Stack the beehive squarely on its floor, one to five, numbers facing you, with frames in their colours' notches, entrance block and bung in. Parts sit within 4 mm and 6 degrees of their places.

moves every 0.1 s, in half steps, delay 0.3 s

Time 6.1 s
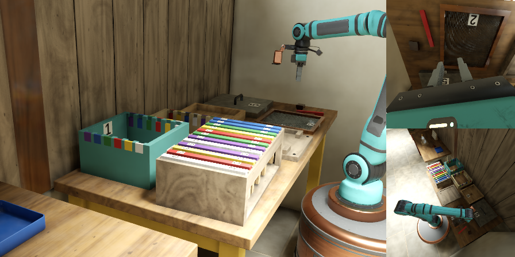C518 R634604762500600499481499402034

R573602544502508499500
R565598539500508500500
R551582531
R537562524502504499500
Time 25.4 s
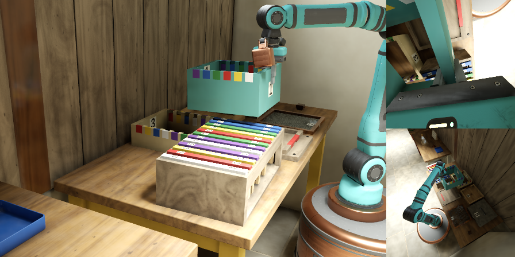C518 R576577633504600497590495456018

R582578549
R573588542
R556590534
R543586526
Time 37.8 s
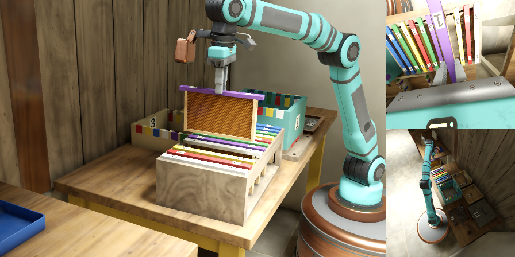C518 R523563548500600500464500407019

R535492632500458500500
R535494632500456500500
R536496634500456500500
R536494634500456500500
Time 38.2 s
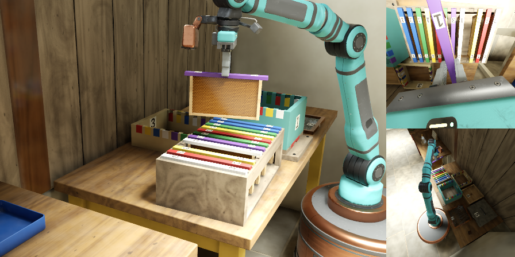C518 R528556568500600500487500401019

R536494634500458500500
R536494634500458500500
R536496634501458502500
R538496633501456502500
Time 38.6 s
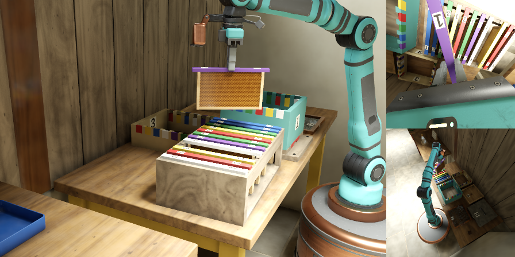C518 R533556591500600500514500401019

R538498633501456502500
R535498632500456500500
R535500632502458499500
R535500632502458499500
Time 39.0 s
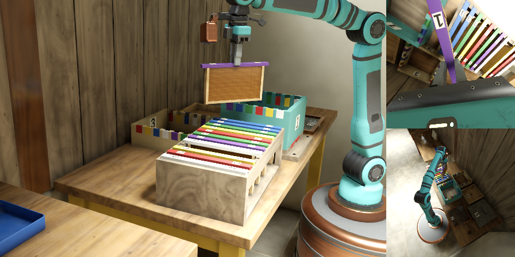C518 R539556615500600500539500408019

R536502634502456499500
R536502634500456500500
R536504634500456500500
R535506632500458500500
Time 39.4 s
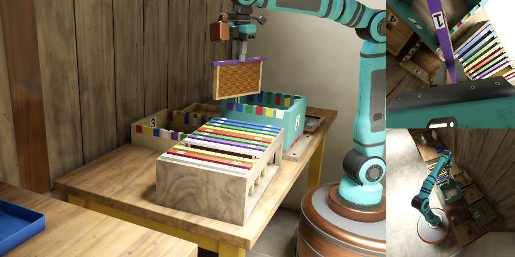C518 R545557641500600500564500423019

R533510622502460499500
R530516609502464499500
R522518584502472499500
R517514560501482502500
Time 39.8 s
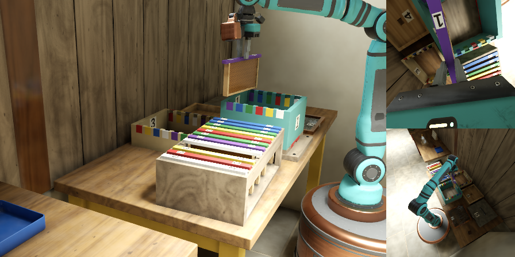C518 R551559664500600499582500443019

R508508531501490502500
R505502513
hold
hold
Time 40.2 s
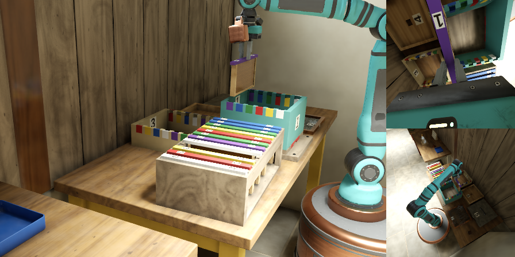C518 R553562675500600500589500454019

hold
hold
hold
R501498497
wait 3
R502512499
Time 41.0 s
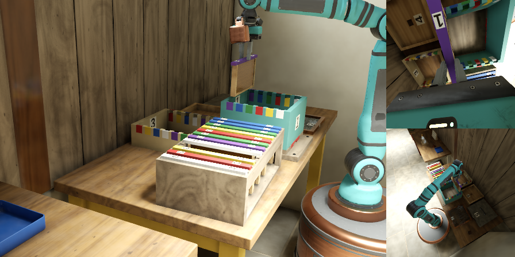C518 R554562676500600500589500455019

R501530497
R501558497
R501580497
R504600499
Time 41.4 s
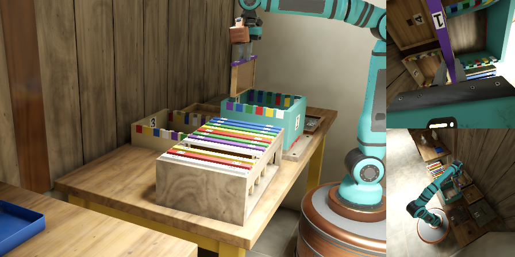C518 R553563676500600500589500455019

R504610499
R504606499
R502594499
R502572499
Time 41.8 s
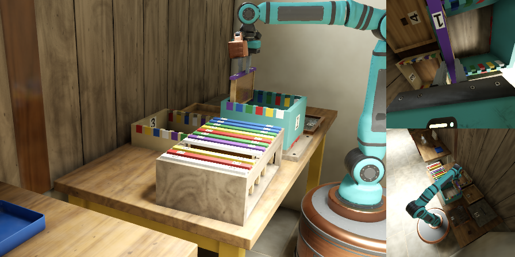C518 R553578675500600500589500455019

R502550499
R503524501
R503508501
hold
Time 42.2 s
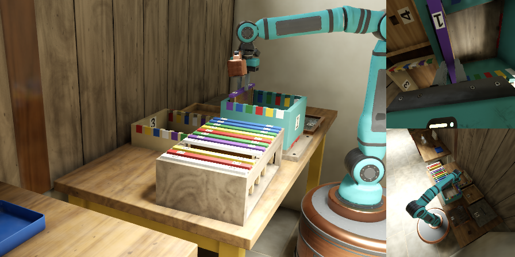C518 R553594675500600500589500455019

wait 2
R502498499
R502500499
R502504499
R503508501
R503510501
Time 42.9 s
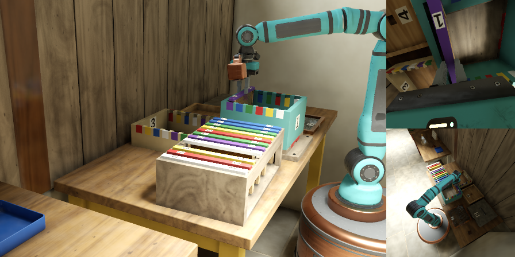C518 R553597675500600500589500455019

R502510499
hold
hold
hold
